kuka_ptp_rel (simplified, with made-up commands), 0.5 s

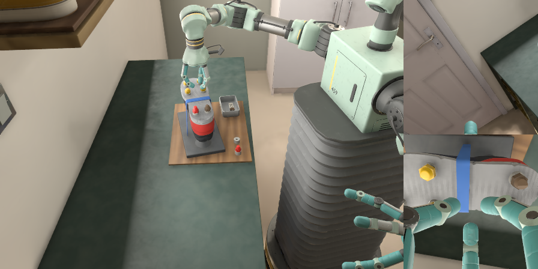R joints 99 43 -81 91 -132 134 120, 523 -256 276, 0 -1 -100, 49 87 -1, 26, tips 0 -21 146, 19 10 147, -18 11 147. L joints -5 45 69 120 -103 95 -141, 359 477 370, 89 -45 -7, -45 -89 -2, 142, tips 0 82 147, 71 -41 147, -71 -41 147. Torso joints 405. Base. Camera 679 778 927, -11 -75 -65, -98 20 -6

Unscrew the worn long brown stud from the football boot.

R: PTP_REL {A1 0.09, A2 -4.25, A3 -0.60, A4 3.38, A5 3.15, A6 -2.66, A7 -9.87}
R: GRIP(25.9)
